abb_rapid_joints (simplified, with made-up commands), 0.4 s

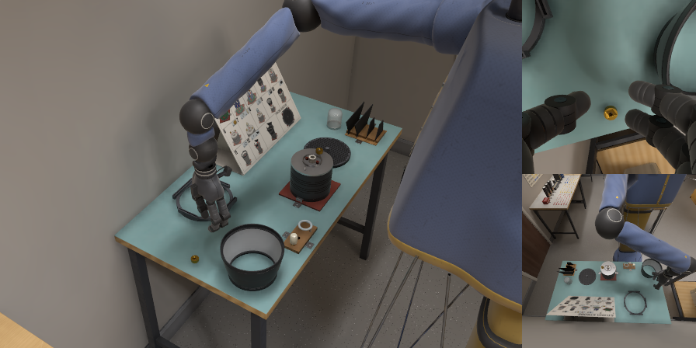R joints 81 12 -110 90 -68 -8 8, 705 63 893, -1 -1 -100, -93 36 1, 34, tips 0 -29 177, 15 28 178, -15 27 178. Torso joints 915. Base. Camera -36 996 2070, 40 -65 -65, -85 -52 0
MoveAbsJ [80.9,12.0,-110.4,89.5,-68.1,-8.4,8.5], v10, fine, tool0;
g_MoveTo 34.5;
Set_thumb [0.0,-29.4,176.9];
Set_index [15.2,27.8,177.7];
Set_middle [-15.2,27.4,177.9];
Set_torso [914.7];
Set_base [0.0,0.0,0.0];

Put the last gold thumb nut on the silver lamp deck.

MoveAbsJ [77.9,4.2,-112.6,78.8,-65.0,-8.0,-9.0], v300, fine, tool0;
g_MoveTo 35.1;
Set_thumb [0.0,-30.2,176.8];
Set_index [15.2,27.9,177.7];
Set_middle [-15.2,28.3,178.5];
